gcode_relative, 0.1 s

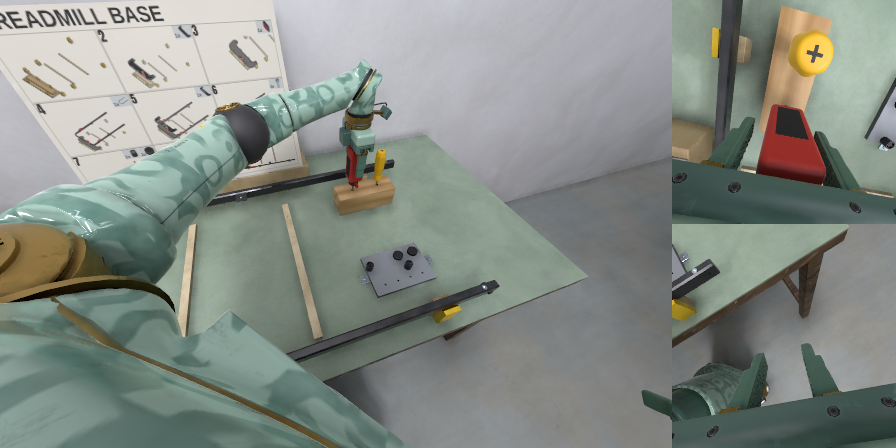R 405 -354 153, 43 25 -87, 51 -86 1, 40. L 638 285 164, -1 1 -100, -64 -77 0, 66. Base. Head 32 50. Camera 146 41 551, 54 34 -77, 53 -85 0

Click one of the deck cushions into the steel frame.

T2 G91 G1 X-0.4 Y0.1 Z11.2
